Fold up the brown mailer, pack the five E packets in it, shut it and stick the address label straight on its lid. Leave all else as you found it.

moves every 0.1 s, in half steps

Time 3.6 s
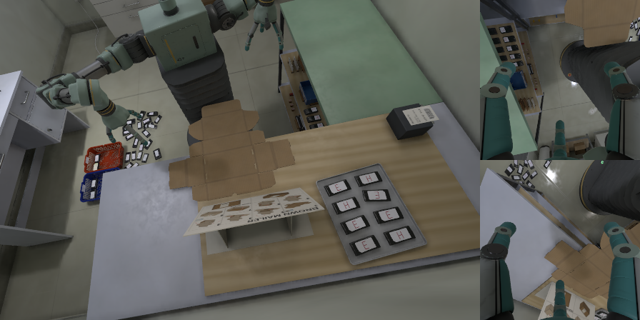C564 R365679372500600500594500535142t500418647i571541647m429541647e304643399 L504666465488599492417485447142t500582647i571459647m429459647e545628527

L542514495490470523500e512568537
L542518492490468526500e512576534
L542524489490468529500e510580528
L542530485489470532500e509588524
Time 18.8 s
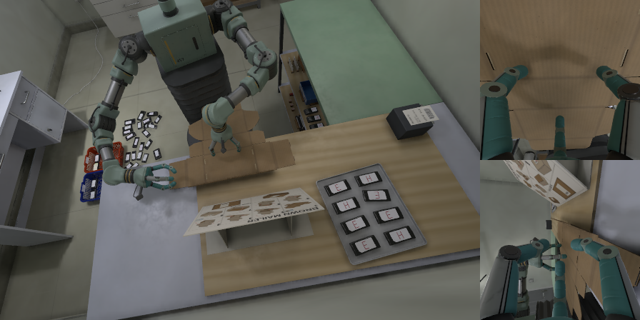C564 R398710335598521498482589542040t500472647i524514646m476514647e310694401 L453722375496600500420496440120t500570647i558470648m441466647e504660427

R466510653461478503500 L523462474482528538500
R480524657469480497500 L525474464481532541500t500499500
R489532658474482493500 L527478460481534543500
R490538657477482490500 L527478460479534545500
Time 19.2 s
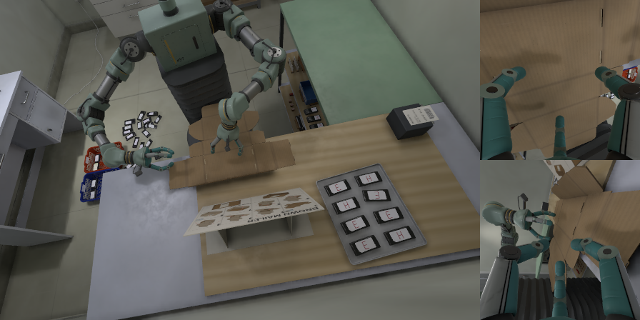C564 R393713361598522505478595520040t500472647i524514646m476514646e294693416 L456717369473596492414472456120t500568647i558467647m441466647e512663432

R492546656477484488500 L527478460479534545500
R492552653477484485500 L527480460478532546500
R493558652476484483500 L527484460478532546500
R499568642481486482500 L531500465481528546500
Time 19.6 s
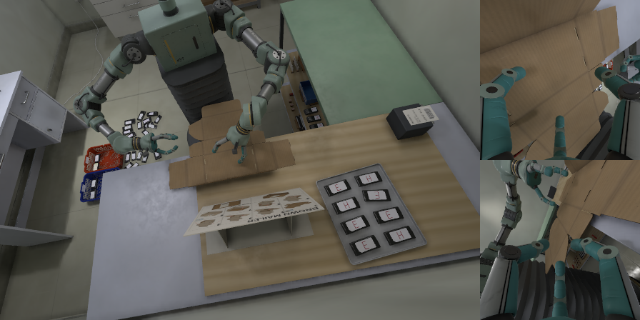C564 R391721387598515511484599506040t500472647i524514646m476514647e286694429 L459713362447584490419446477120t500568647i558467647m441466647e515669435

R512580629486490483500 L538524467484520547500
R534576603492494486500 L540544476487512541500
R562554571 L535556482491504533500
R585528545499498496500 L524554491495502522500
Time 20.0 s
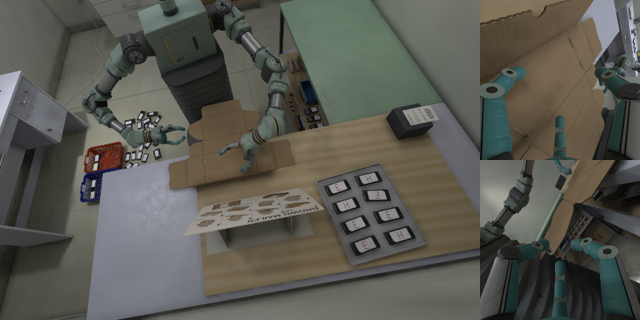C564 R396733405599508514492600499040t500472647i524514646m476514647e287704439 L465718357428568489433427489120t500568647i558467647m441466647e511677434

R599508528e551552474 L513546497
R599500521 L506534501498500504500
R593496517 L503524503
R571490512503500500500 L498524504i501496499m501497500
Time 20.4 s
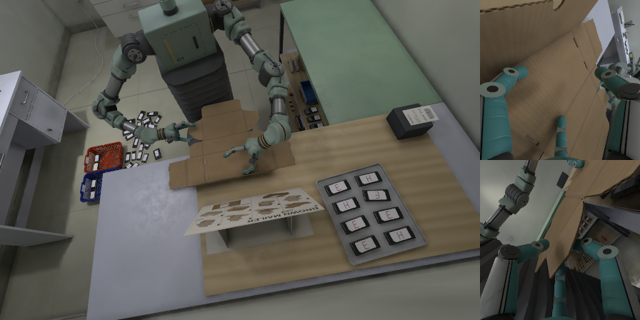C564 R412734409599507515493600499040t500472647i524514646m476514647e295713435 L467723356424564489437423490117t500568647i558471647m441470646e509680433

R543476506510500500500 Li502494499
R517456499521500501500 Li503493499m500494500
R505434493534500501500 Li503492499
R502418486545502502500 Li504491499m500493500
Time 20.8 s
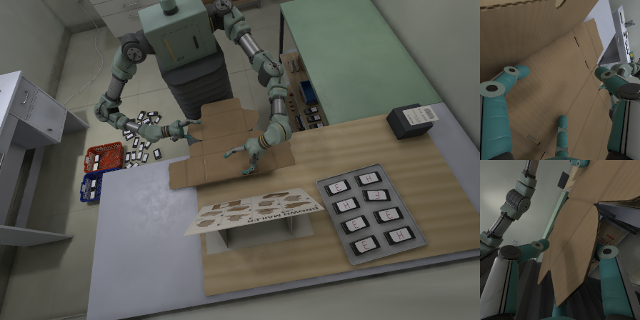C564 R417729409599505516493599509040t500472647i524514646m475515647e297712431 L467724356424564489436423490116t500568647i558473647m440472646e508680433

R502414480555502502500m500499500 Li504490499m500492500
R504414473560504501500 Li504489499m500491500
R504418466561504500500 Li505488499m499490501
R506420459561504500500i500497500 Li505487499m500489501
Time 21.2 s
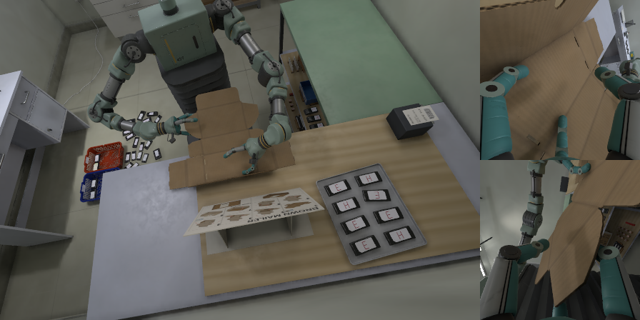C564 R418715405599501515493591540041t500472647i524516646m475515647e296705425 L467724356424564489436423491116t500568647i558472647m440472646e508680433

R506424454562504501500m501498500 Li505486499
R507430448562506501500i500496500 Li505485499m499488500
R509434441564508503500i500496500 Li505484498m499487499
R510440436564508503500 Li505484498m500486499
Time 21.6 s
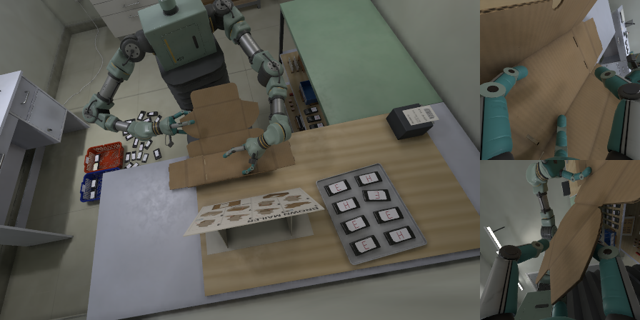C564 R419703397599497512494571570040t500472647i525515647m476514647e296700419 L467723356424564489436423491117t500568647i558470647m441470647e508680433

R510446430562508504500i499496500 Li506484497m500486498
R511454427559508504500 L498524504i506483497m500486498
R511460427558508505500 Lm500486498
R510468436549506504500i499496499 Li506483496m500486498
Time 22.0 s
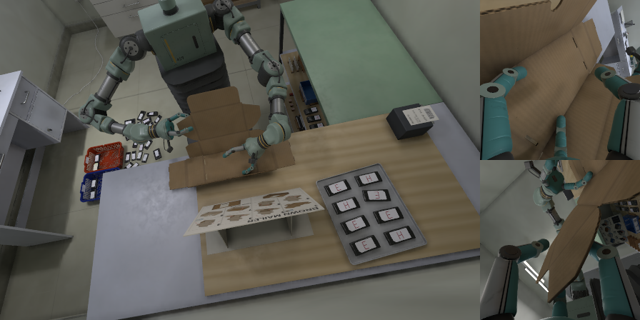C564 R420695385600496506496542591040t500472647i524514647m476513647e299694412 L466723356424564489437423491118t500568647i558468647m441468647e508680433

R508478450538504503500m499500500 Li507483496m500485498
R504488473520502502500 Li507483496
R503500500500500500500m500501500 Li507483496m501485498
R498512530476498499500 Li507482496
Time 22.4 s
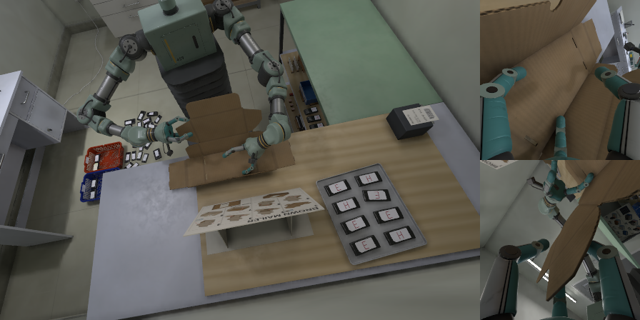C564 R421693379600497504497527596040t500472647i525514647m475514647e300691409 L466723356424564489437423491119t500568647i558467647m441467646e508680433

R494524559453496496500 Lm501485498
R490538577437494495500 Li508482495
R488550587428492494500i499498499e481540546
R489560586424492495500 Lm501485498
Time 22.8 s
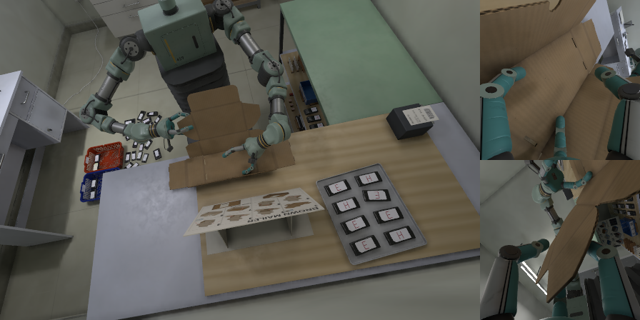C564 R420698390600496508495555583039t500472647i524513647m476514647e297697415 L466723356424564489437423491119t500568647i558467647m441467646e508680433

R491568579425492496500
R495562563433492497500i500499499
R496550547449494497500 Lm500485499
R498532530466496499500i500500499 Li508482496
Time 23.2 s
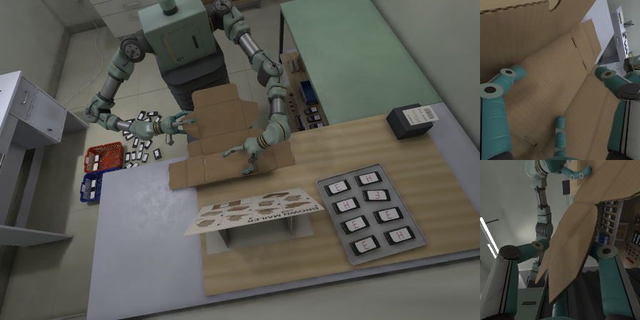C564 R418709402599498513494583556039t500472647i524512646m476514647e296703422 L466723356424564489437423491120t500568647i559466646m441466646e508680433

Ri500501500
hold
Ri500501501 Lm500485498
hold
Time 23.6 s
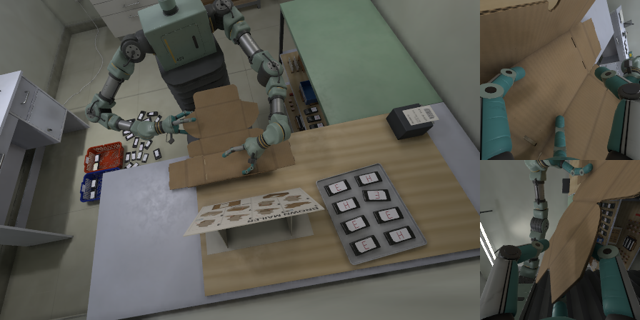C564 R418711404599499514494587549039t500472647i524513646m476514647e296704423 L466723356424564489437423491120t500568647i559466647m442466647e508680432

hold
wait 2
R502502496 Lm499485498
R503502495
hold
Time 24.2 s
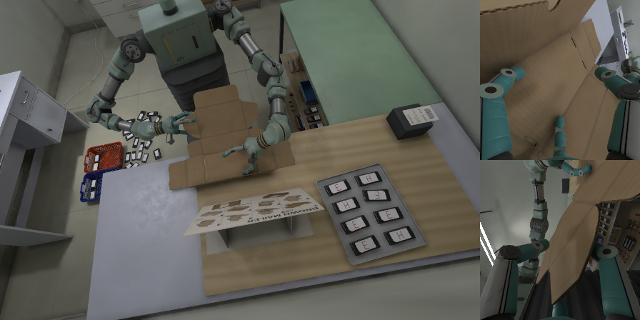C564 R418711403599499514494587549040t500472647i524514646m476514647e296704423 L466723356424564489437423491120t500568647i559466647m442466647e508680432

hold
Lm499485497
hold
Ri501500500
L504526505t500495500i500494499m504496500
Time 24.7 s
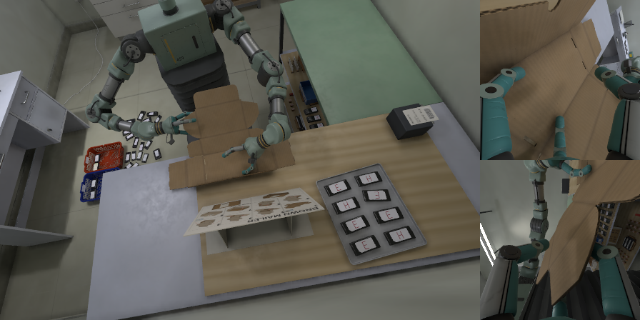C564 R418711403599499514494587549040t500472647i524514646m476514647e296704423 L466723356424564489437423491120t500568647i559466647m441466646e508680433

L505516503t500488500i491504500m511505500
L505500503i490505500m511506500
R501498502 L508470504502498499500t500492500i488504500m513504500
L519442508503496495500t500496500i489503500m506501500
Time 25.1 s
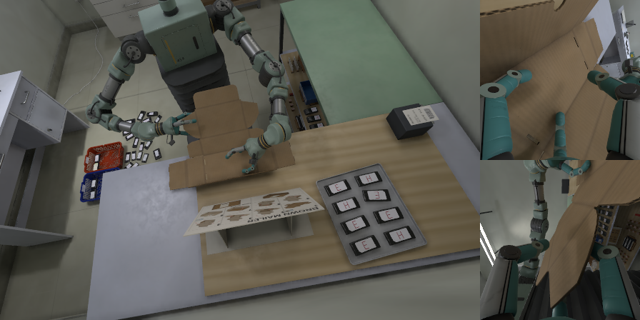C564 R418711402599499514493587550040t500472647i524514646m476514647e296704423 L467722356425565489436424489096t500556647i549472646m452472646e509680433

L546436512506494485500t500497500i495502500m505503500
L573452518510492474500t500496500i496502500
L595474519512490467500t500501500i493503500m507504500
L605484518514488463500t500489499i479512497m521512497
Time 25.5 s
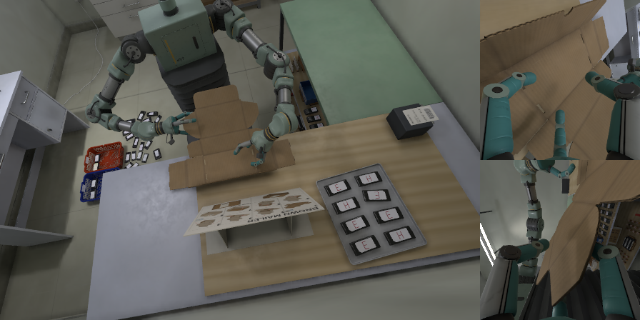C564 R418711403599499514494587549040t500472647i525514646m476514647e296704423 L479715358435575489427434483084t500553647i542476646m458476646e514671435

L605490518516486462500t500501500i499501500m502501500
L600492519517484461500t500499500i505497501m495497501
L593498520517480458500
L585504519518474455500
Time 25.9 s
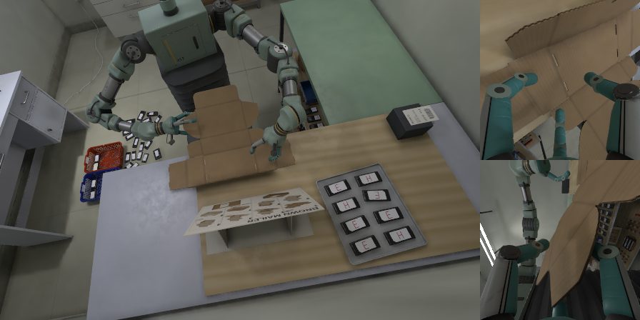C564 R418711403599499514493587549040t500472647i525514646m476514647e296704423 L497715360455589492416455469083t500551647i542476647m458476647e517663436

L573510518518470452500
L568516517518464452500e496486498
L562518517518462452500
L559524516518462452500
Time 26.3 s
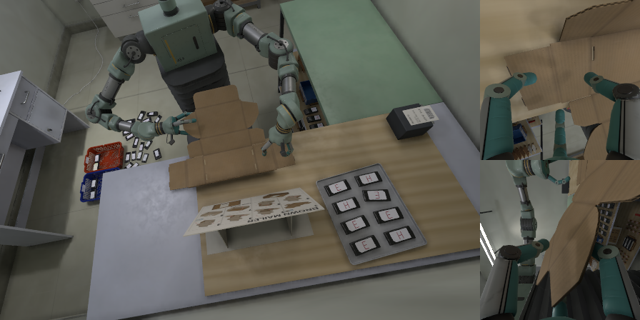C564 R418711403599499514493587549040t500472647i525514646m476514647e296704423 L509718363482598496416483448085t500551647i543475647m457475647e518659437

L547536514514470460500
L534550511511478468500
L520556509506486482500
L509552505
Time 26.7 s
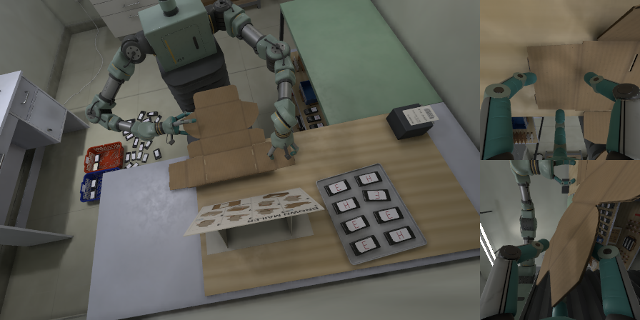C564 R418711403599499514493587549040t500472647i525514646m476514647e296704423 L515726364499600501422500437085t500551647i543475647m457475647e516661435

L504544505
R501496502 L501536504
R502490496508500501500 L499530506i501500500
R503480485518500501500i499500500 L499534506
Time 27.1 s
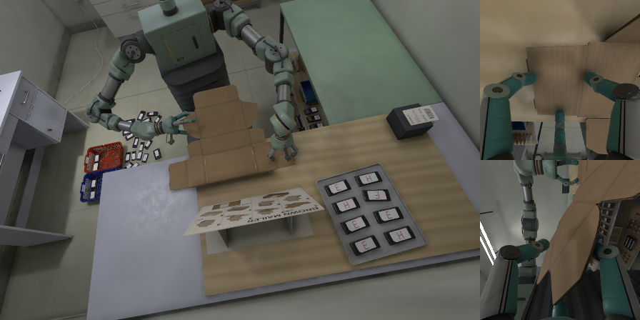C564 R418710403599499514493586551040t500472647i525514646m476514647e296704423 L515729364501600500423501437085t500551647i543475646m457475646e515663434

R506464467534502501500
R510450451545504502500 Li501499501
R511440440557506503500
R513440433563506505500m500499500
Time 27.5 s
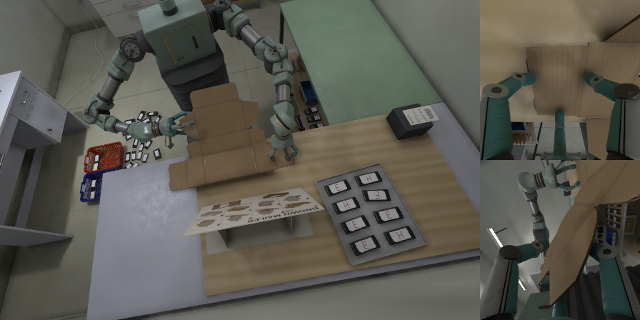C564 R419703395599497512494569572040t500472647i524515646m476515647e297700418 L515729364500600500423500437085t500551646i543475646m457474646e514663434

R514444428566508506500
R515448423566508506500i501499500
R516456418566508506500 Li502500502m499501502
R514464419563508505500i501498500m500498499
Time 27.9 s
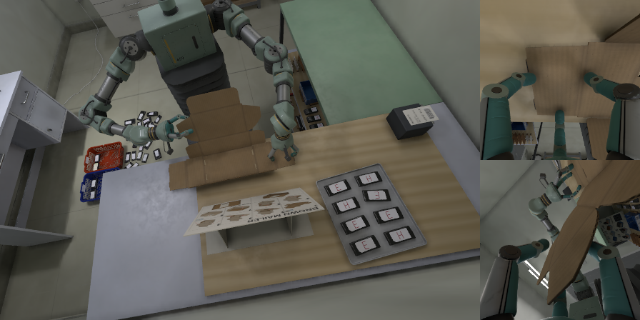C564 R421695382600496506495537593040t500472647i524515646m475515647e299694411 L515729364500600500423500437085t500551646i543475646m456474646e514663434

R514474428553506506500 Lt500500501
R512482444541506506500
R508488465525504506500i501498500
R505494483513502503500m500499500 Lm499501502
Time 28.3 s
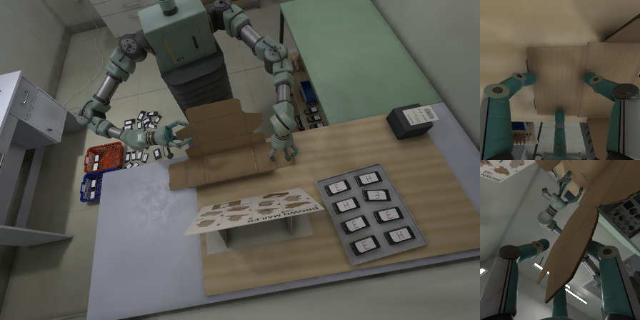C564 R422692373600498503497515599040t500472647i525515647m476514646e302689406 L515729364500600500423500437085t500550647i543475646m456475646e514663434

Li503500501
Ri500498500 Li503500502
hold
hold
R503498495503500500500i499497500 Li504500501
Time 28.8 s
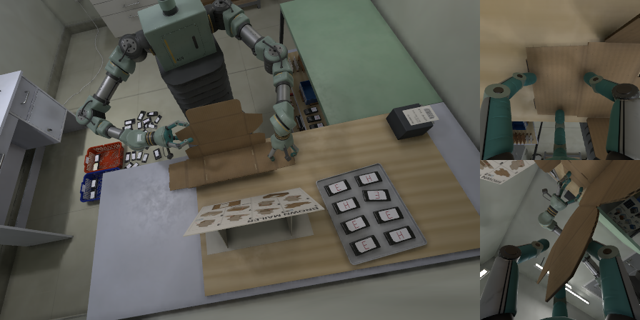C564 R422692373600498503497514599040t500472647i525514647m476514646e302689405 L515729364501600500423501437085t500551647i543475647m457475646e514663434

R505498483510502502500 Lt500500499i504500501m498501502
R508500462524502504500
R511500440539504507500i498498499
R513504423552504510500m500501500
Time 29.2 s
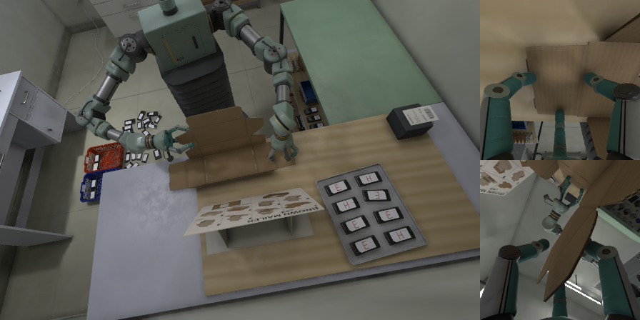C564 R423692366600500502498499600039t500472647i524514647m476513646e304687403 L515729364501600501423501437084t500551646i543475647m457475647e514663433

R514508415560506511500 L501534504
R515516411563506511500 Lt500500501i504499501
R515524411564508513500 Lm497500502
R516534415564508515500i500497499
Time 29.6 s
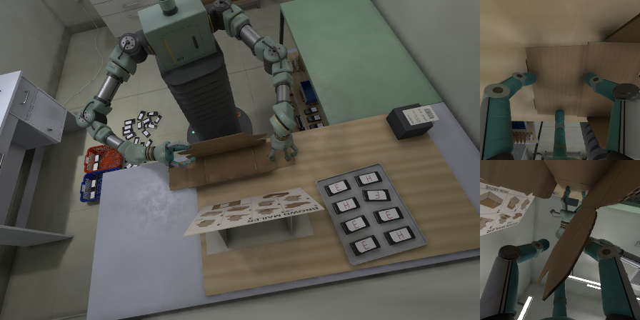C564 R425695352600506500503463593040t500472647i523514647m476514646e311683396 L515729364501600501423501437084t500550647i543475647m457475647e514663433

R514542419564506515500i501497499
R514546428561506515500 Li505500501
R513546436554504513500i501497500e561478464
R511538450543504512500e553482470
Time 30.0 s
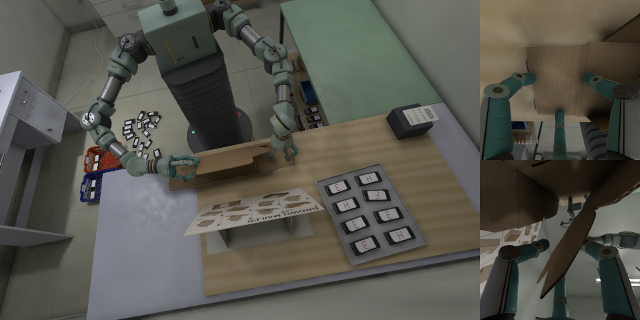C564 R427703340599514501509434575040t500472647i524514646m476514646e320679390 L515729364501600501423501437084t500550647i543475647m457475647e514663433

R508528465530502509500e539490481 Lm496501501
R506512485514502504500i501498500
R503496503497500500500 Lt500501500
R499478527476500496500
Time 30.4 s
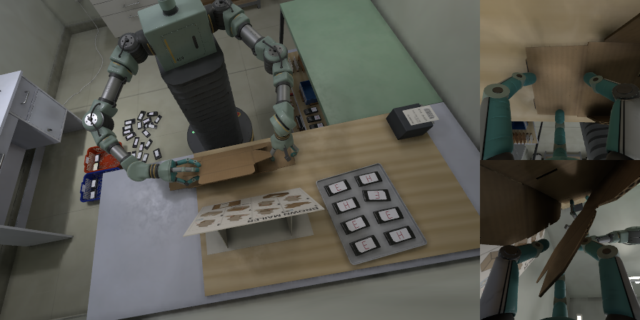C564 R427705337599516501511429570040t500472647i525513647m476514646e325678388 L515729364501600501423501437084t500550647i543475646m457475646e514663434

R495460548457498491500 Li506500501
R491452569442496488500i500499500
R490448583432494485500
R488454594426492485500 Lm496501502
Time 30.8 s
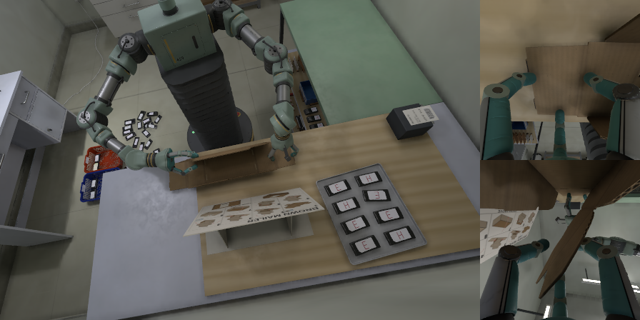C564 R425697349600509499505455589040t500472647i524513646m476514646e315680393 L515729364501600501423501437085t500550647i543475646m457475646e514663434

R488460597423492485500i501500500
R486472601423492485500i500501500 Lm495500502
R487482602425492486500
R487494605425490486500 Li507500501
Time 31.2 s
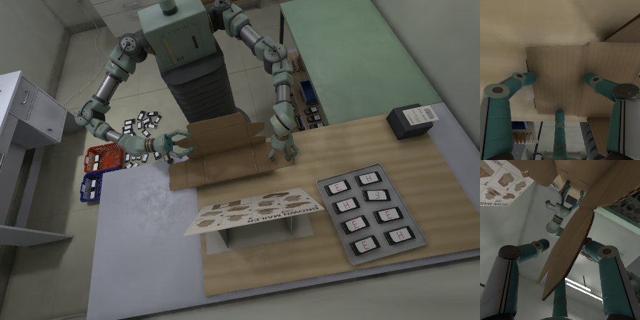C564 R422692366600501501499498600040t500472647i524514647m476514646e306685401 L515729364501600501423501437084t500550647i543475646m457475647e514663433

R487504605424490489500
R489514598427492489500
R489520588434492491500
R493518565451494493500
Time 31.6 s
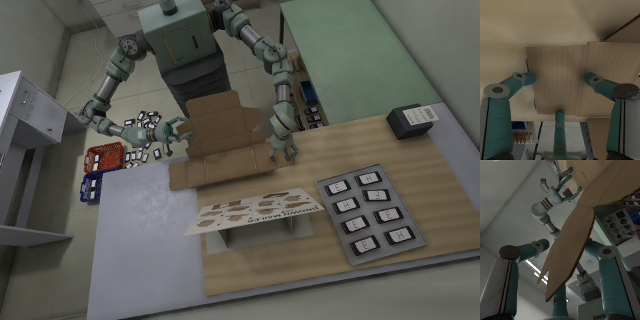C564 R420695382600497506495538592040t500472647i524514647m476514646e300692409 L515729364501600501423501437084t500550647i543475646m457475647e514663433

Lm494500501
R501502514
R504500505
hold
Li508500501
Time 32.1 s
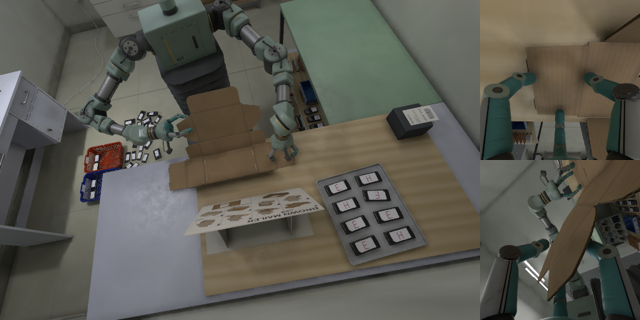C564 R420695385600496508495545589040t500472647i524514647m476514646e299694412 L515729364501600501423501437085t500550647i543475646m457475646e514663433

R504500499500500500500
Li506500501m496501501
R496500501497500500500 L501530504t500491500i494505501m507505501
R485502507492500499500 L501524504t500488500i490506500m510506500
R462506507489498499500 L501510504
R435508506489498499500 L499490506t500488500i490506500
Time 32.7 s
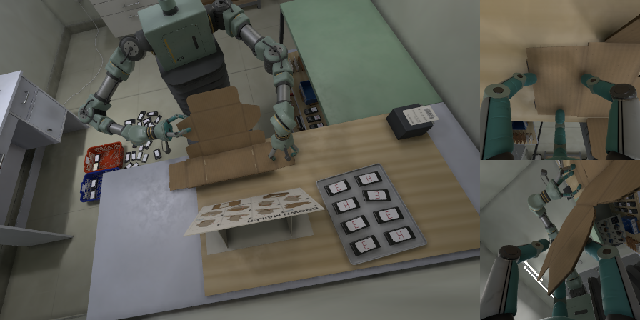C564 R417696386600496508495548587040t500472647i524514647m476514646e297694414 L515729364501600500423501437078t500544647i542475647m459476647e514663434

R411506497489498499500 L493470503499504506500t500488500i490506500m510506500
R397502493490500500500e444458548 L481446502498506510500t500488500i490506500m510506500
R400502481484498500500e459460533 L463434499492514519500t500487500i490506500m510506500
R416504465474496500500e480474513 L446438497488522530500t500487500i490506500m510506500
